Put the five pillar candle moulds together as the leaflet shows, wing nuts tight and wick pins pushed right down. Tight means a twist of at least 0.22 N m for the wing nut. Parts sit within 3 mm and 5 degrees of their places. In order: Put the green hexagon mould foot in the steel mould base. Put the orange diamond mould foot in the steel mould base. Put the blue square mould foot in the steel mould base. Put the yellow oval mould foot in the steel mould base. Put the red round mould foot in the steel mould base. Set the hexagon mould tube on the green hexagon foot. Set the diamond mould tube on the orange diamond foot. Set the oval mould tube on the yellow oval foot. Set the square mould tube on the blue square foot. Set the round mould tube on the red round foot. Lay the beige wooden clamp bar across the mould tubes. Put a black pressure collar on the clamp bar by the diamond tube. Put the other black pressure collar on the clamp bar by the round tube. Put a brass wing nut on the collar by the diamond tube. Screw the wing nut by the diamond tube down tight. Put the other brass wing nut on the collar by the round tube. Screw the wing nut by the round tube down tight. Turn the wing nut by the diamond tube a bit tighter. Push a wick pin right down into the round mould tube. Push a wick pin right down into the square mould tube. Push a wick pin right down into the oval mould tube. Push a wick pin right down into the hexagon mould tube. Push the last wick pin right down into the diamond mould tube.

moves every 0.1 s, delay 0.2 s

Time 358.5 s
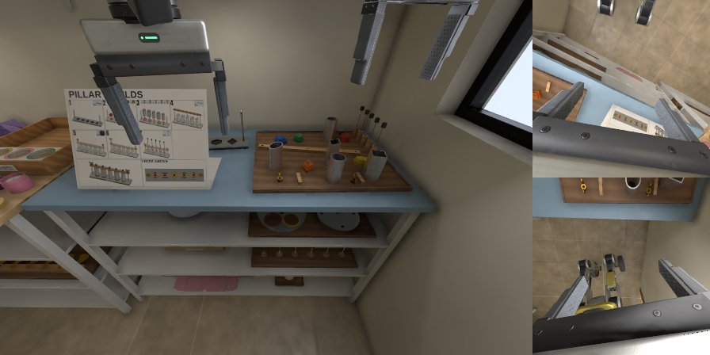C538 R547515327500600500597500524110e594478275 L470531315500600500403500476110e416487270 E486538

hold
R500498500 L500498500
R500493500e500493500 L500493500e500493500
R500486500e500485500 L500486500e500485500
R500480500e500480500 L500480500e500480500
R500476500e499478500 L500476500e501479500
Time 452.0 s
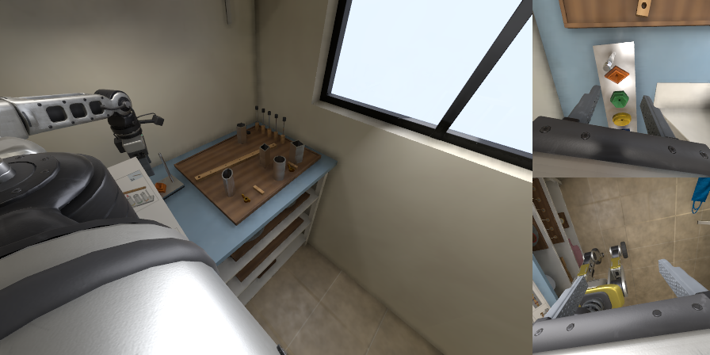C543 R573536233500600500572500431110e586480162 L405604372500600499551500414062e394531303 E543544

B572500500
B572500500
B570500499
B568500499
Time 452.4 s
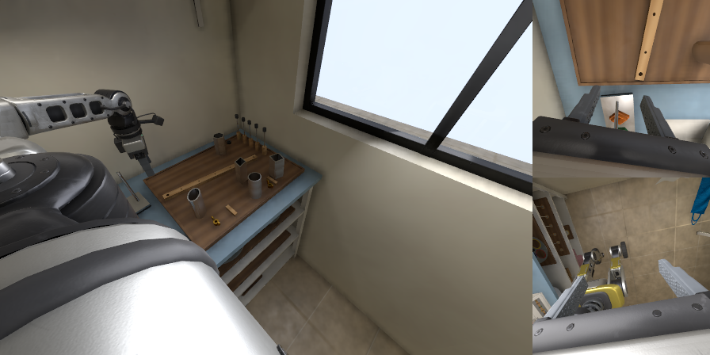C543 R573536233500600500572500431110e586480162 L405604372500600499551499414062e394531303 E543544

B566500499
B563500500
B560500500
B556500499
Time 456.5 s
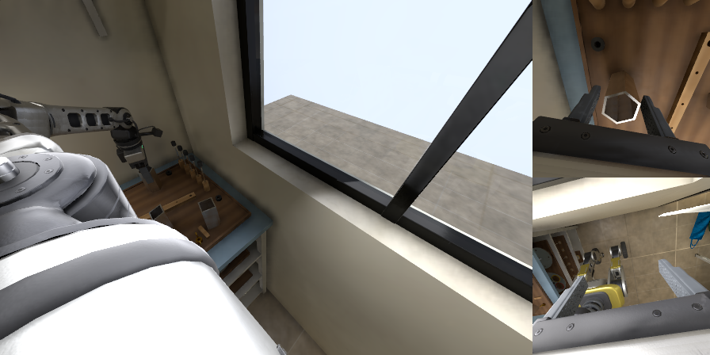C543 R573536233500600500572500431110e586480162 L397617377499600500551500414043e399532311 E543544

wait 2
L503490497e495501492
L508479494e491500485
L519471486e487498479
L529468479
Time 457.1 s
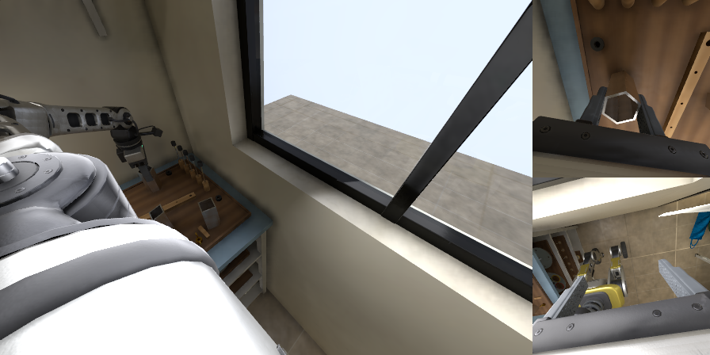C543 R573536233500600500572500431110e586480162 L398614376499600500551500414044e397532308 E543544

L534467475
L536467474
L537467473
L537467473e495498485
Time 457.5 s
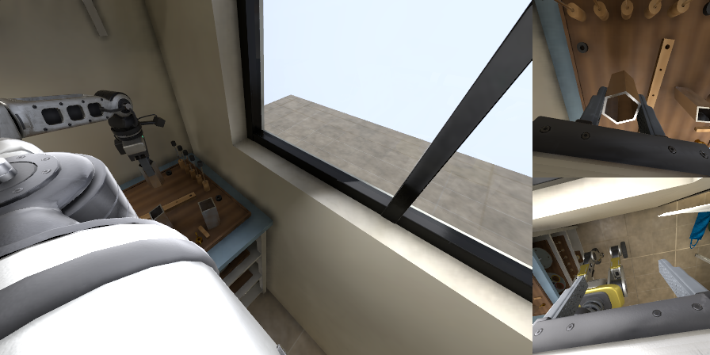C543 R573536233500600500572500431110e586480162 L410600367499600501551501414044e392529297 E543544

L537467473499500499500e497501490
L537467473
L537467473
L538467474
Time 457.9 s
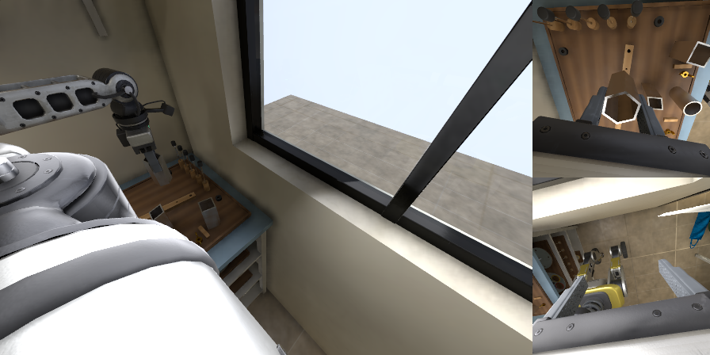C543 R573536233500600500572500431110e586480162 L426586355499600501551501414044e390528292 E543544

L538467474e503502509
L537467473
L534469475e505491513
L531473478e506484514
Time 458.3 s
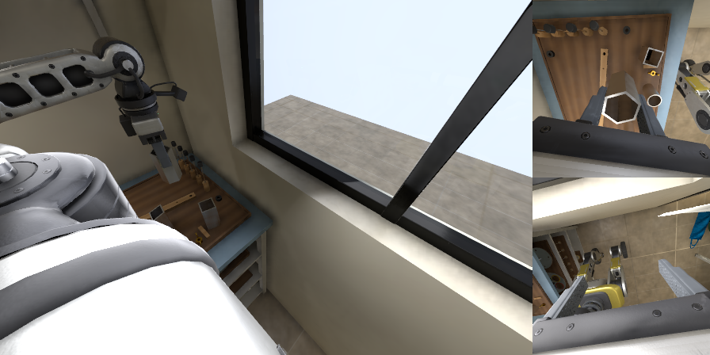C543 R573536233500600500572500431110e586480162 L441571344499600501551501414044e391528294 E543544

L525480483e506484512
L517487489e505489509
L508493494e502493503
Le501498501
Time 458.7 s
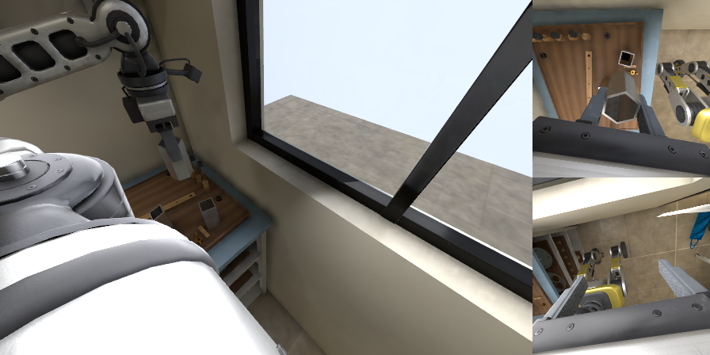C543 R573536233500600500572500431110e586480162 L453560335499600501551501414044e393522299 E543544

hold
hold
B499500501
B494500506
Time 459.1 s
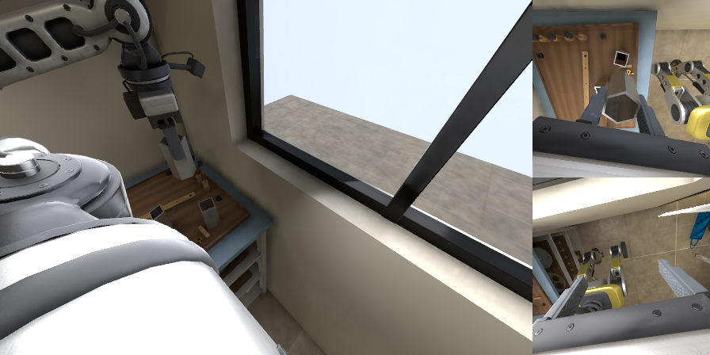C543 R573536233500600500572500431110e586480162 L454559334500600500551500414044e393521299 E543544

B483500517
B471499530
B460498542
L498499498 B451498551
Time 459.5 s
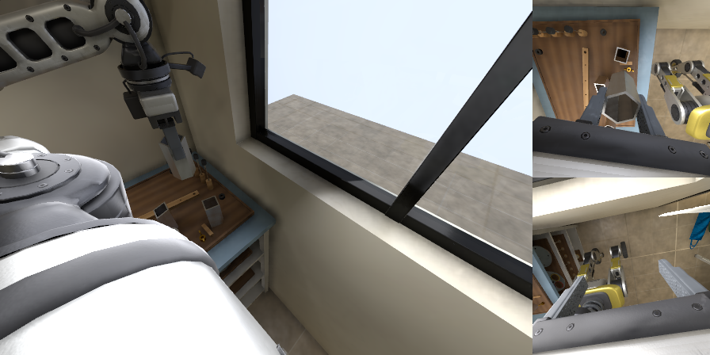C544 R573536233500600500572500431110e585480161 L454559334499600500551500414044e390521296 E543544

R499500500 B444497559
B439497565
L499500499 B436496568
B436496568
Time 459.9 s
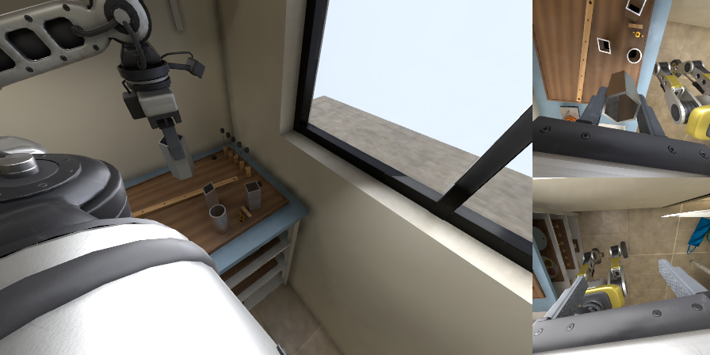C544 R573536233500600500572500431110e585480162 L454559334500600500551500414044e389521294 E543544

B438496566
B441496562
B447497555
L501499500 B456498547
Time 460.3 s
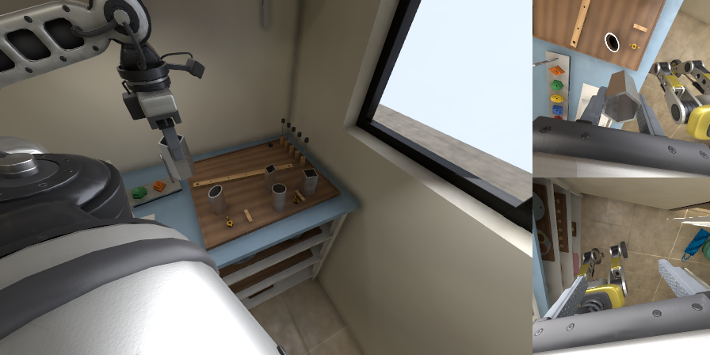C543 R573536233500600500572500431110e585480162 L454559334500600500551500414044e389521294 E543544

B466499537
B477499526
R502500500 L502500501 B488500513
L503500501
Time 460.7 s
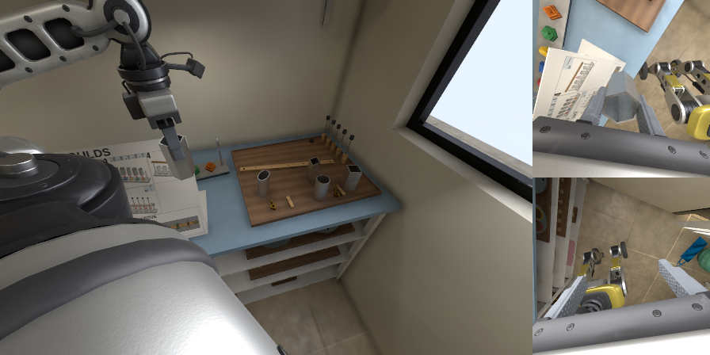C543 R573536233500600500572500431110e586480162 L454559334500600500551500414044e392521298 E543544

hold
hold
hold
L501500499
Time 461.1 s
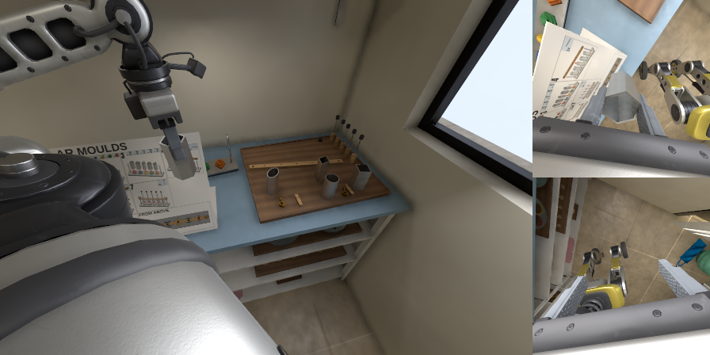C543 R573536233500600500572500431110e585480161 L454559334500600500551500414044e393521299 E543544

L511505501
L523511503
L536518504
L546522505
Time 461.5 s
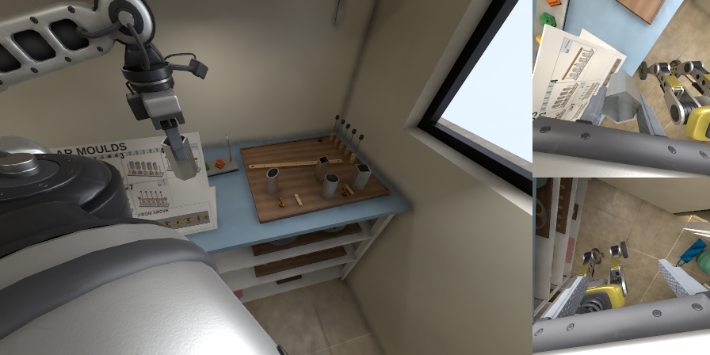C543 R573536233500600500572500431110e586480162 L458561334500600500551500414044e396522304 E543544

L550524505
L549523505
L546522504
L541520504500499499500
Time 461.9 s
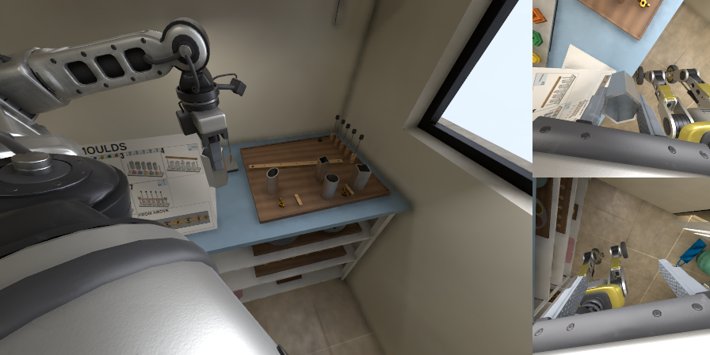C543 R573536233500600500572500431110e586480162 L477571336499600500551500414044e410529325 E543544

L531514503
L520509502
L509504501501500500500
hold
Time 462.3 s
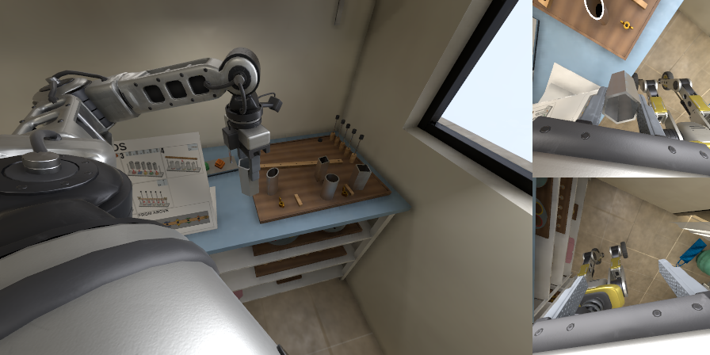C543 R573536233500600500572500431110e586480162 L493578337500600499551500414044e423537334 E543544

hold
hold
hold
L500500501
L500499502
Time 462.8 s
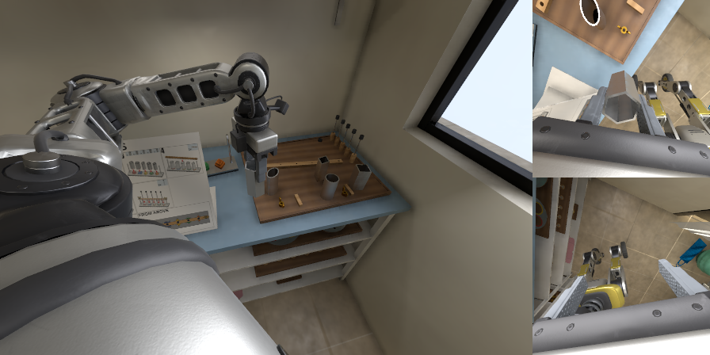C543 R573536233500600500572500431110e586480162 L494579338500600500551500414044e424537335 E543544

hold
hold
hold
L497493501
L492486503500499500500
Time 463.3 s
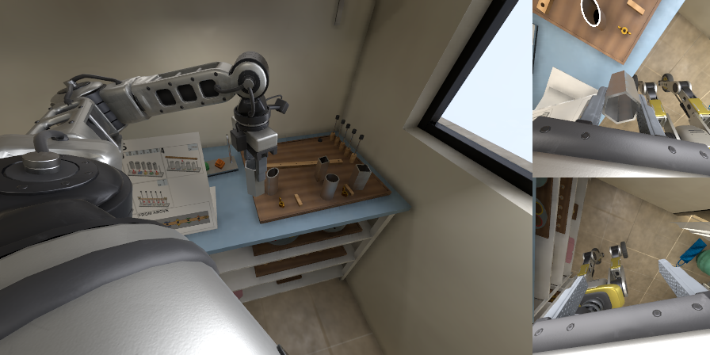C543 R573536233500600500572500431110e586480162 L494579338500600500551500414044e424537335 E543544

L480489509500495500500
L468496515500491500500
L462499518500489500500
L462499517500490500500
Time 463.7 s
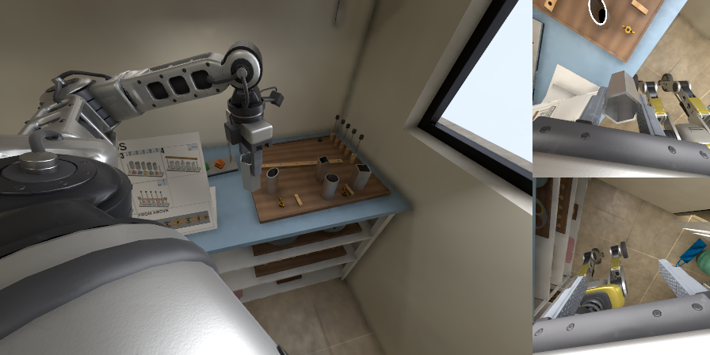C543 R573536233500600500572500431110e586480162 L488575341500600500556500417044e416533330 E543544

L471499513500493500500
L481500508500496500500
L491500504
hold
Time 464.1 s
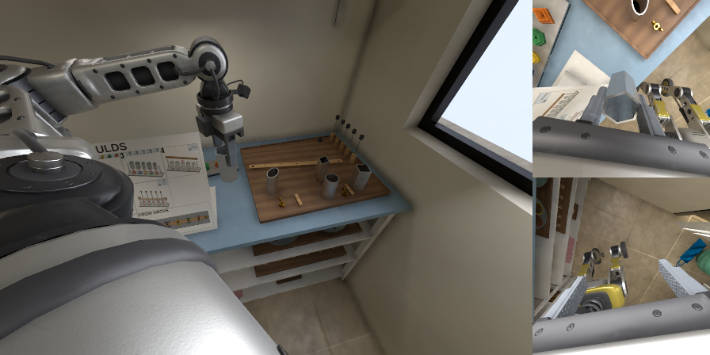C543 R573536233500600500572500431110e586480162 L474575348500600500566500425044e407527321 E543544

hold
hold
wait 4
B505500498
B517500493
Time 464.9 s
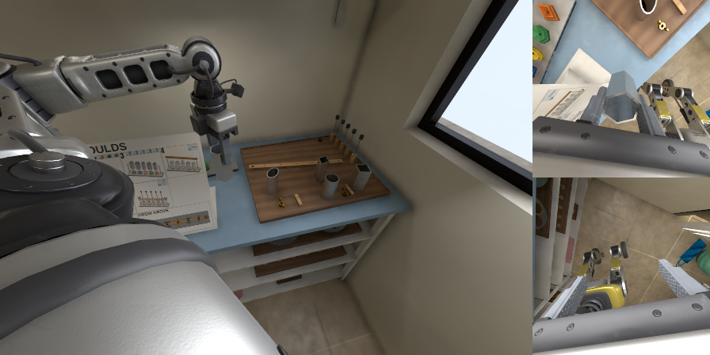C543 R573536233500600500572500431110e586480162 L473575348500600500566500425044e406527321 E543544

B532500487
B544499482
L502501502 B547499480
B542499483
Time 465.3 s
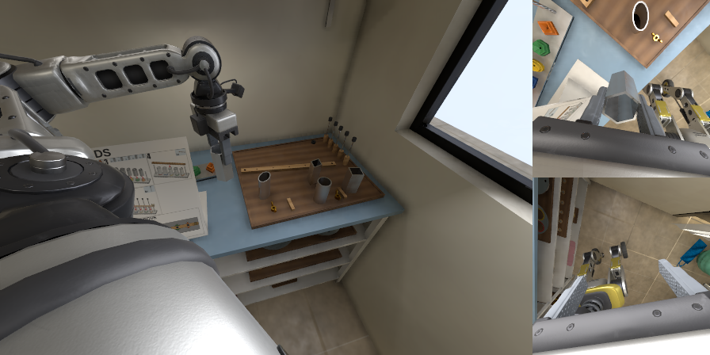C543 R573536233500600500572500431110e586480162 L473575348500600500566500425044e407527321 E543544

B529500488
B512500495
hold
hold
